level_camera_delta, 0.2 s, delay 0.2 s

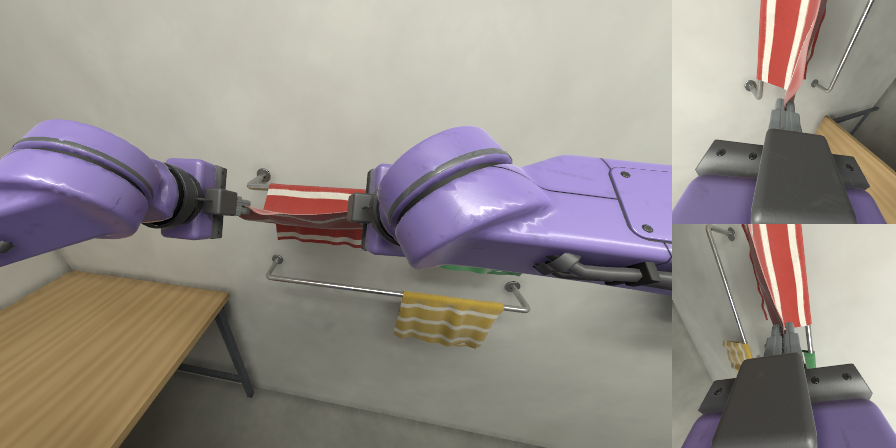R 50 163 313, -12 48 87, 9 -87 49, 6. L -165 166 345, 14 50 86, -8 87 -49, 2. Base. Head 0 30. Camera 1497, 0 50 87, 100 0 0

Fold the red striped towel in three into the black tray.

R500458500500500500499 L500458500500500500498 B500500500
